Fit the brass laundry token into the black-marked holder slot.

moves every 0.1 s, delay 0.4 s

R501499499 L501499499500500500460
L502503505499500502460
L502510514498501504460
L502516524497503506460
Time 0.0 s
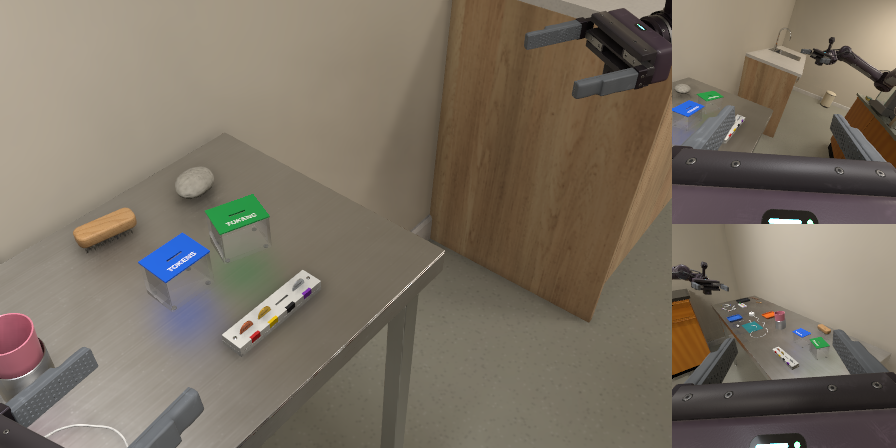C542 R562604441404507473473498596110e671604392 L459610332554507584583476449110e485588220

L503521533495504508460
L503525539494504510460
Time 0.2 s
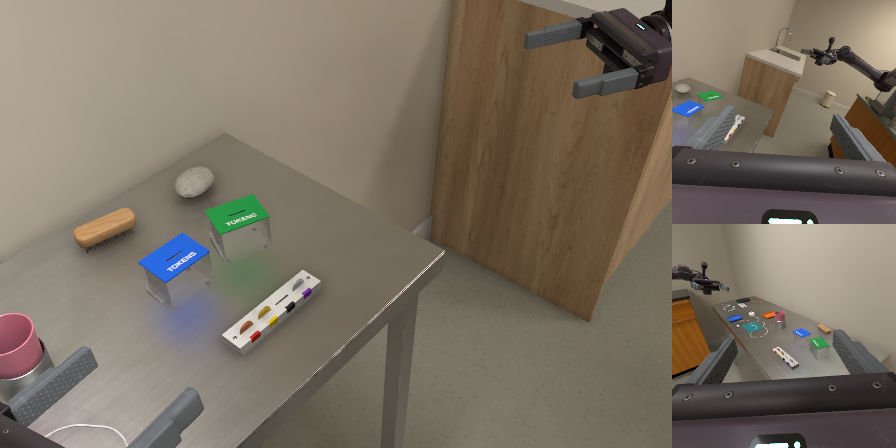C542 R562604441404507473473499596110e671604392 L459610332554507584583476449110e485588220

L503527542494504510500
L503528543494504510500
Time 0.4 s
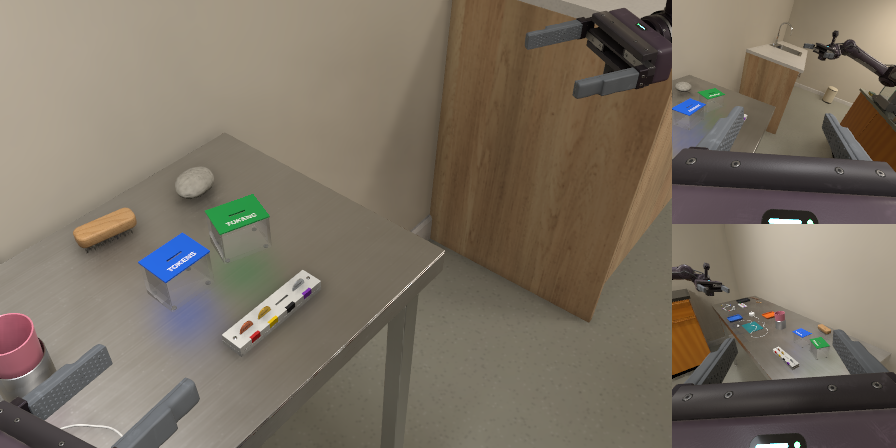C542 R562604441404507473473499596110e671604392 L459613336554511583583478449083e483590222

L504528543494504510500
L504529542494504510500
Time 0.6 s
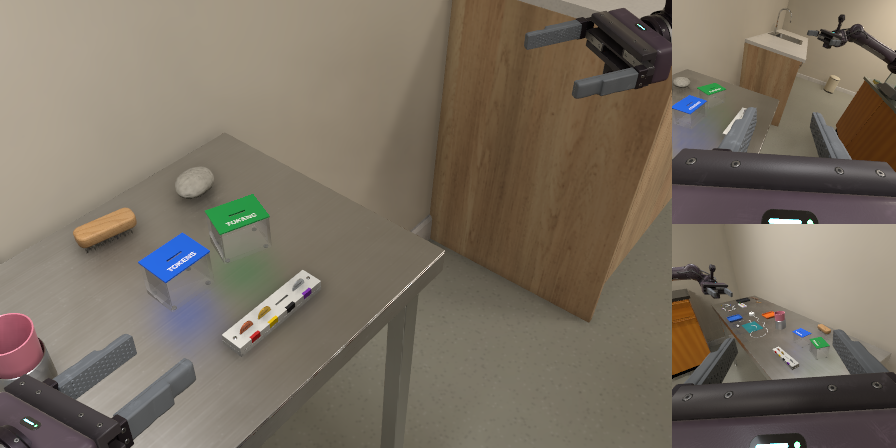C542 R561604441404507473473499596110e671604392 L459619344556517581583481447054e479592230

L503530541494504510500
L503530541494503510500
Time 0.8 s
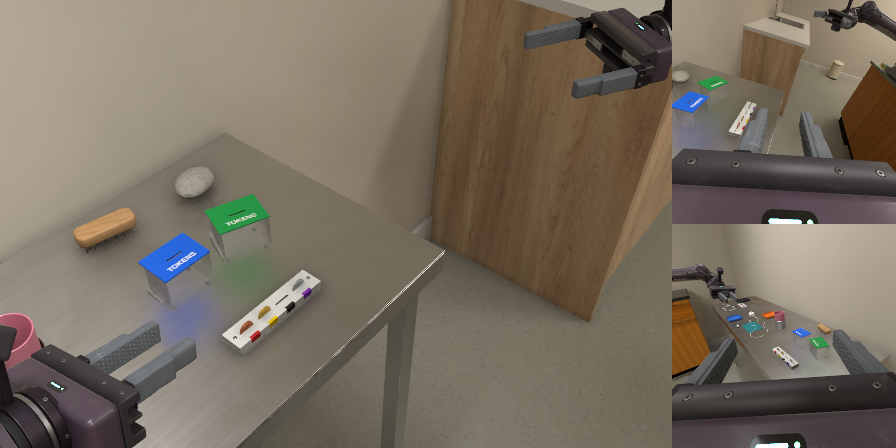C542 R561604441404507473473499596110e671604392 L460625354557525578582485445036e474595239

L505531541494503510500
L506533539494504510500
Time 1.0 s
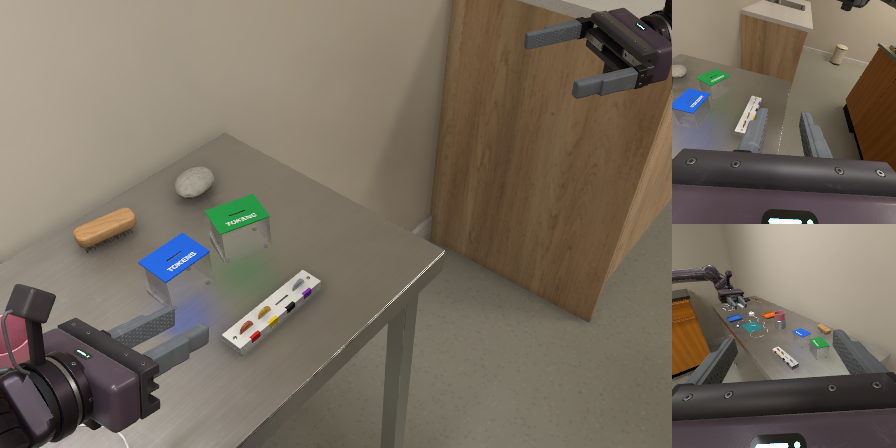C542 R562604441404507473473499596110e671604392 L461631364558533575581489442036e471596249

L507533538494504510500
L508534537495503509500
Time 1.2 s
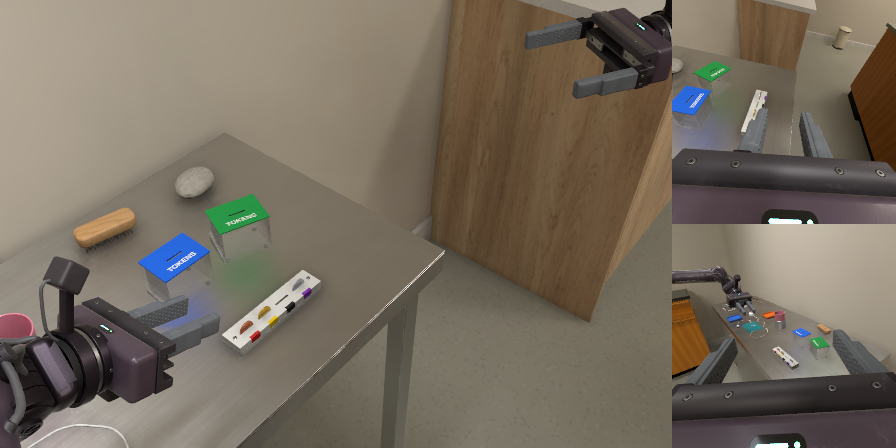C542 R562604441404507473473499596110e671604392 L461638373558540571580492440036e468596260

L509535535497502507500
L510533529498500504500
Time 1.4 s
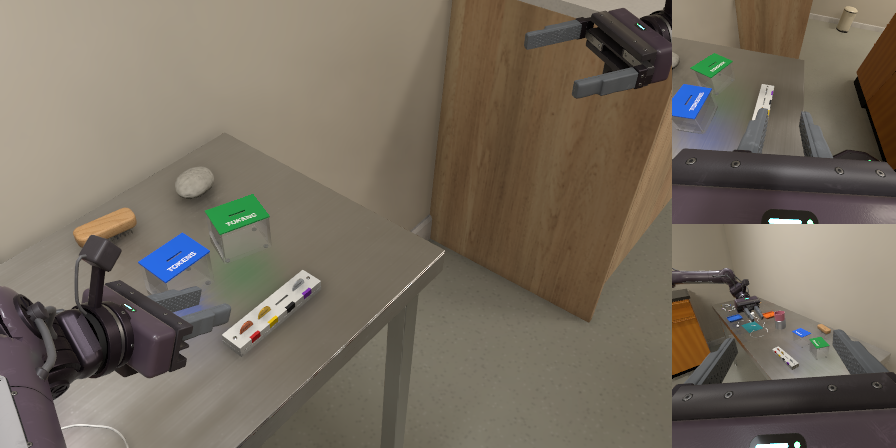C542 R562604441404507473473499596110e671604392 L462646383557548567578495438036e468595271

L510527523
L509521515e514504524
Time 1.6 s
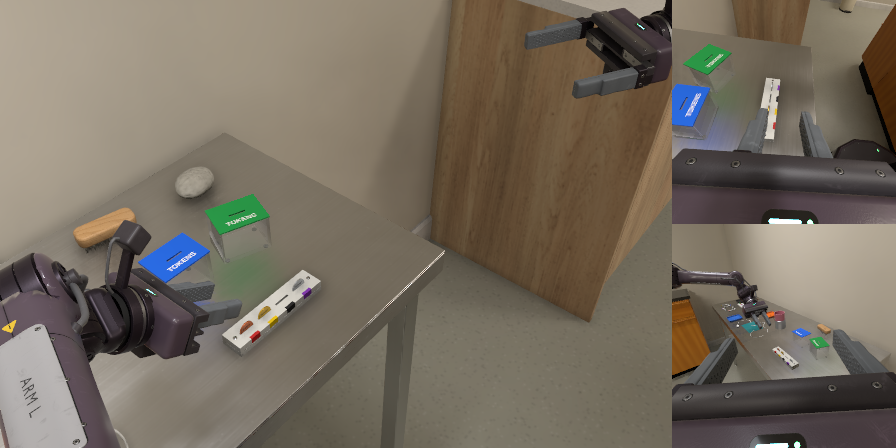C542 R562604441404507473473499596110e671604391 L464653391555554563576498435036e469594283

L507515509e510503515
L505508503
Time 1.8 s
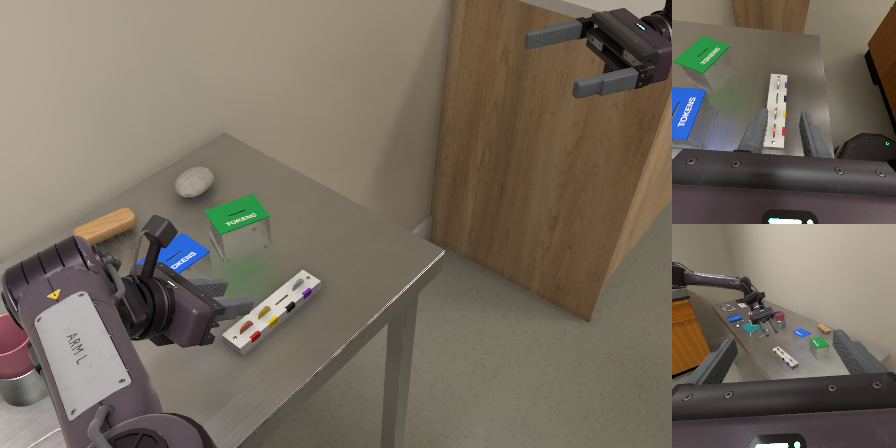C542 R562605441404507473473499596110e671604391 L466661399554558561575500434036e472594295

L503503499500500500500
hold
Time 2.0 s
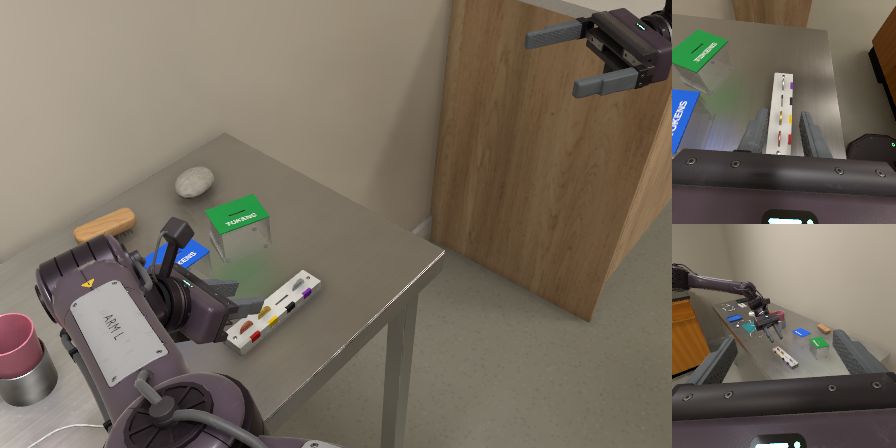C542 R562605441404507473473499596110e671604391 L468667404553559561576500435036e476596303

hold
hold
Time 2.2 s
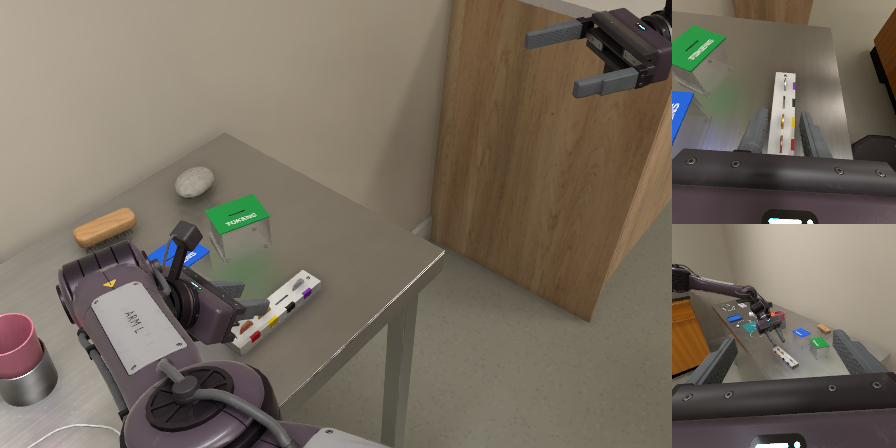C542 R562604441404507473473499596110e671604391 L469670406553559561576500435036e478596306

L501499498
L502500499500500500478
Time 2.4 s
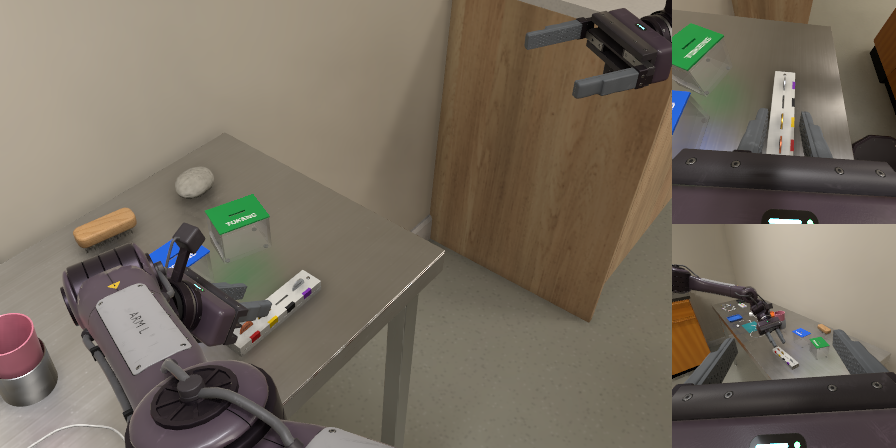C542 R562604441404507473473499596110e671604391 L469670406553559561576500435036e479597307

L504502502
L507505505
L509509506
